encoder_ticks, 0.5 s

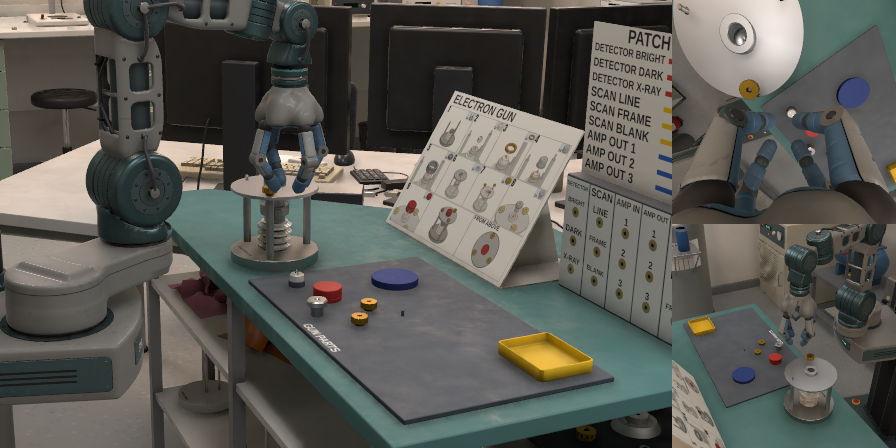R joints -48 19 -8 113 1 75 92, 422 259 182, 0 0 -100, 43 -90 1, 37, tips 0 -28 157, 28 0 157, 0 28 157, -28 0 157. Torso joints 586. Base. Camera 217 -1446 625, 16 94 -29, 99 -16 2
1499,2269,1956,3332,2061,2903,3100,37,0,-28,157,28,0,157,0,28,157,-28,0,157,586,0,0,2048

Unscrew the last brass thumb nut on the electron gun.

1364,2325,2026,3255,2053,2912,3599,37,0,-27,157,28,0,157,0,28,157,-27,0,157,586,0,0,2048
